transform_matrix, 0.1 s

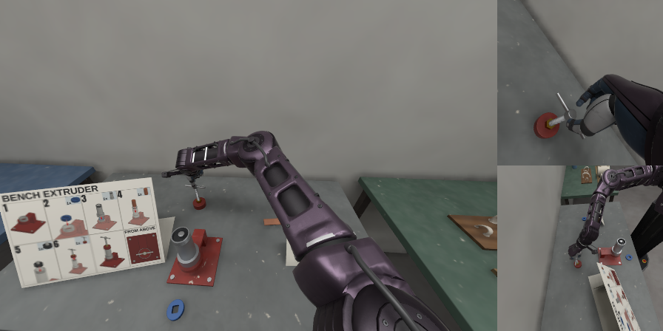R 677 -166 142, 0 0 -100, 94 -34 0, 15, tips 13 20 104, 13 58 105, 5 37 62, -9 34 55, -18 33 50. Base. Camera 123 -53 615, 65 -47 -59, -58 -81 0
matrix: 0.343 0.939 0.002 0.677 0.939 -0.343 0.000 -0.166 0.001 0.001 -1.000 0.142; gripper: 0.015; thumb: 0.013 0.020 0.104; index: 0.013 0.058 0.105; middle: 0.005 0.037 0.062; ring: -0.009 0.034 0.055; little: -0.018 0.033 0.050
base: 0.000 0.000 0.000

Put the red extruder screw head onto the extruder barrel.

matrix: 0.343 0.939 0.003 0.677 0.939 -0.343 0.000 -0.167 0.001 0.002 -1.000 0.126; thumb: 0.012 0.020 0.104; index: 0.012 0.059 0.105
base: 0.000 0.000 -0.001
